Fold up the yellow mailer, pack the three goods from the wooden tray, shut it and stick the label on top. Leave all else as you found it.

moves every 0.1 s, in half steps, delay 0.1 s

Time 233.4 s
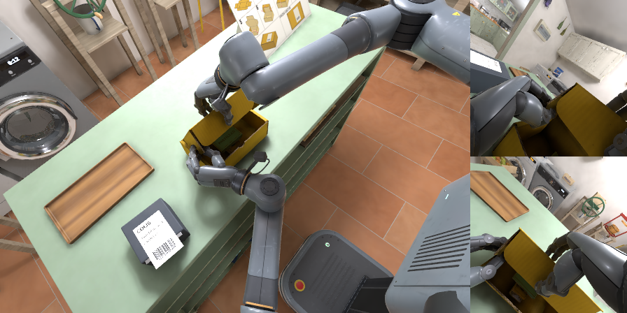C561 R477620352507600495418508556056t518508623i527581624m506581624r485576621e581576370 L466631332456518588590512543000t519459622i524441626m506444625r487449620e501636215

Lt500502500i500498500m500498500r500498500
Lt500502500i500498500m500498500r500497500
Lt500506500i501494499m500494500r500496500
Lt499513500i501490498m500491499r498482501
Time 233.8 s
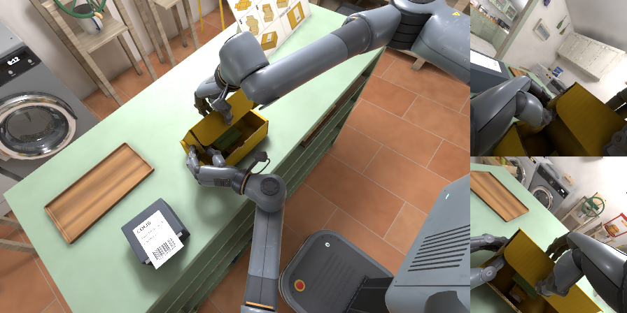C561 R477620352507600495418508556056t518509623i527580624m506581624r485576621e581576370 L466632333457518588590512542005t519461623i525438626m506442625r487447619e501636215

Lt499518501i502483498m500484499r498476501
Lt498513501i501488498m500484499r498477501
Lt499508501i500496500m500492501r499491500
Li500502501m500499501r500501500
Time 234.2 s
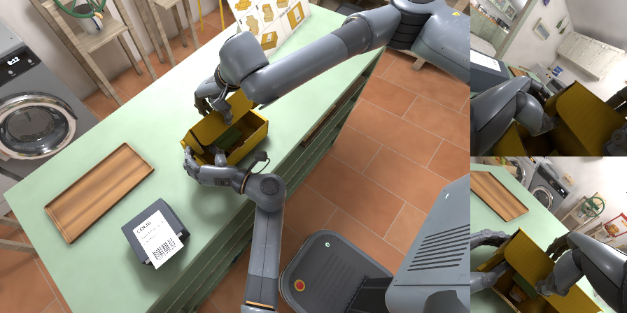C561 R477620352507600495418508556055t518509623i527580624m506581624r485576621e581576370 L466632333457519588590512541036t518478623i526423624m506427624r485424620e501636215

L502500498i500503501
L520500482i500502500e528516481
L540502464m500501500e556530463
L545500452498502500500e557526451
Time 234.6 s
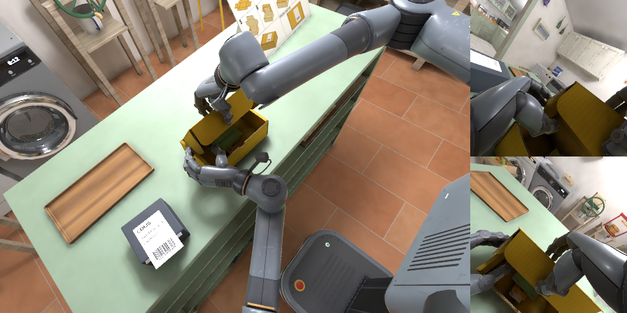C561 R477620352507600495418508556055t518509624i527580624m506581624r485576621e581576371 L468632332457519588590512541039t517481624i526425625m506425625r485425620e503637214

L537498449496504498500e538510445
L513496455490512495500e520494440
L488492461485520492500e509482435
L478490464481524490500
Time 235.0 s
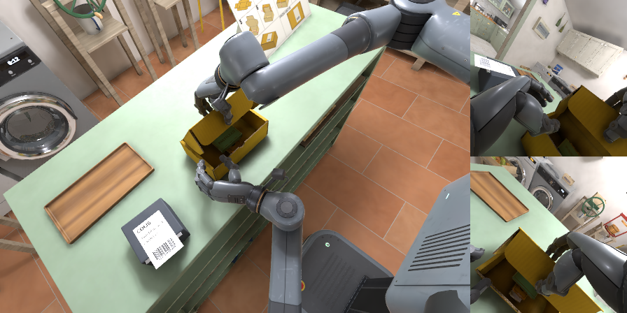C561 R477620352506600495418508556055t518510624i527580624m506581624r485576621e581576370 L475631321462523589592512537038t517481624i526426625m506426625r485425620e512640202

R502506500502500502500 L473490467479524490500
R509514493509500509500 L473490469479524490500
R516524485518498518500 L473490469481524490500
R520530484522498522500 L473490467481524490500
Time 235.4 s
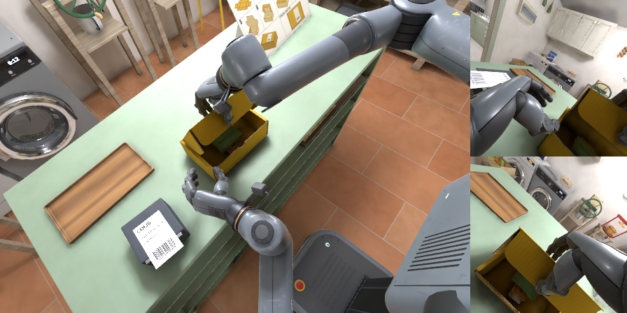C561 R477621351503600498418504557054t518510623i527580624m506581624r485576621e583577371 L470630313481539590598509517038t517481624i526426625m506426625r485425620e507630188

R520534484524498524500 L473488469479524490500e457408449
R518536486524498524500 L471488469479522492500e456396453
R516538485524498522500 L473490471481520492500
R513538487522500522500e512528501 L483494484489514493500
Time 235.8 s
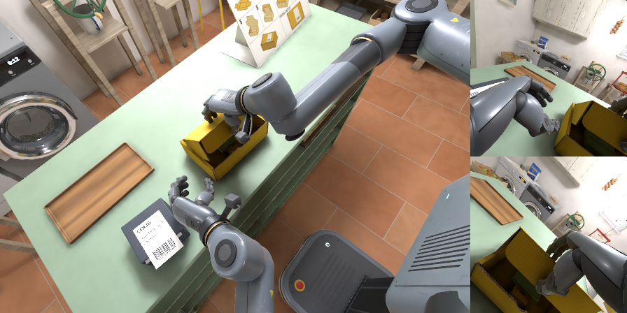C561 R480626349485597516419478554054t518510623i527580624m506581624r485576621e588582373 L465628306500553585600503498038t517481624i526426625m506426625r485425620e498611176

R513538489520500522500 L494498495
R509528493513498513500
hold
hold
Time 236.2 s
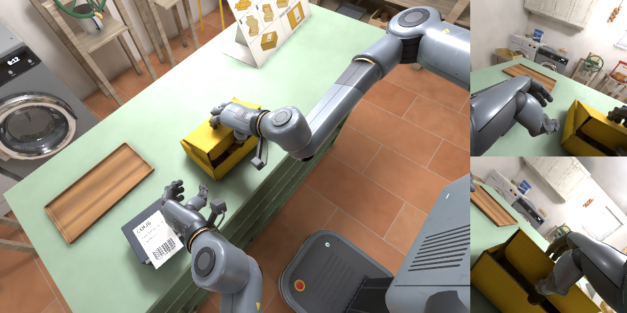C561 R483631347470590531424458550054t518510623i527581624m506581624r485576621e590588373 L463627304507557582600500491038t517481624i526426625m506426625r485425620e496602173

hold
hold
Rt501503500
L498502504
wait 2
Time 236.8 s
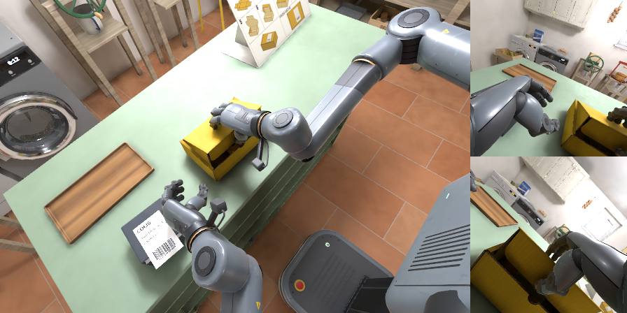C561 R483631347470590531424458550055t518510624i527581624m506581624r485576621e590588373 L463627304507557582600500492038t517481624i526426625m506426625r485425620e496602174

hold
R511504489492504495500t500502500i500498500
R522504476487510493500t500501500i500500501
R527506469485512490500t500499500i500498500m500501500r500501500 L500502500
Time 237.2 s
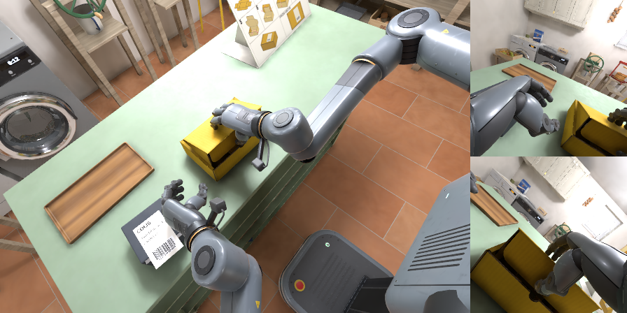C561 R484631345472592528425461553057t518509624i527583624m506582624r485576621e590588373 L463627304507557582600500492038t517481624i526426625m506426625r485425620e496602174

R527506469483510488500i500498500
R525514470480506484500t499503500i500500499m500499500r500502500e498500500
R522522476478502480500t499509500i500498500m500497500
R516526483484500482500t499509500i500497500
